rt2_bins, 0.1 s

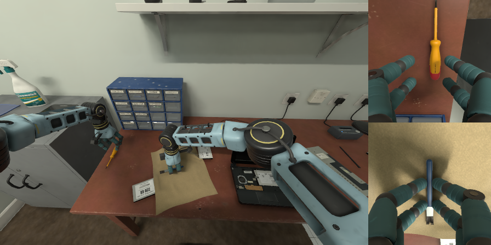R 476 59 17, 0 -1 -100, -96 -30 0, 6, tips 19 -11 131, 19 11 131, -19 11 131, -19 -11 131. L 570 382 66, 0 -1 -100, 3 100 -1, 39, tips 19 28 131, 19 -28 131, -19 -28 131, -19 28 131. Base. Camera 140 4 580, 77 1 -63, 2 -100 0

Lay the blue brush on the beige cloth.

0 128 128 128 128 128 128 221 128 127 128 128 129 128 128 129 128 128 127 128 128 128 128 128 128 128 165 128 128 128 128 128 128 128 128 128 128 128 128 128 128 128
